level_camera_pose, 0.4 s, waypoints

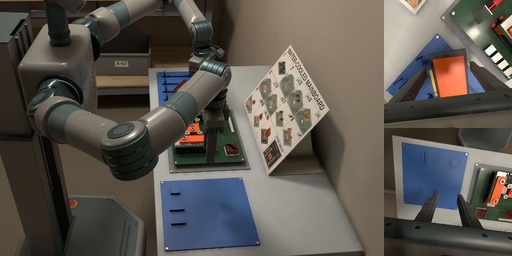R 78 834 959, 0 100 0, -10 0 100, 49. L 79 960 1484, 8 100 1, -50 5 -86, 114. Base. Camera 1863, 2 61 79, 100 -4 0
R520709490500600500490500600049 L520740621508600501450505414114 B500500500

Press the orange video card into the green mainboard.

L520742621
